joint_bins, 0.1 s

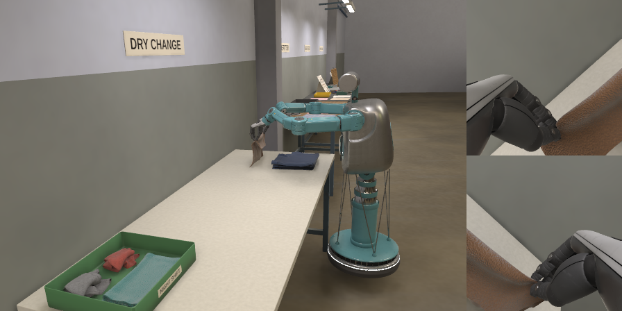R joints 100 15 -83 64 50 -64 54, 725 -82 1004, 18 1 -98, 98 3 18, 0, tips 14 36 125, 22 51 126, 4 51 125. L joints 97 22 -78 72 46 -69 55, 715 128 1002, 19 1 -98, -98 -3 -19, 0, tips 17 -35 125, 21 -50 125, 8 -49 126. Torso joints 250. Base. Camera -45 2395 1539, 36 -89 -26, -93 -37 -5

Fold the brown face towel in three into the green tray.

132 130 130 134 128 122 130 0 128 128 128 128 128 128 128 128 128 133 129 128 132 131 125 127 0 128 128 128 128 128 128 128 128 128 128 128 128 128
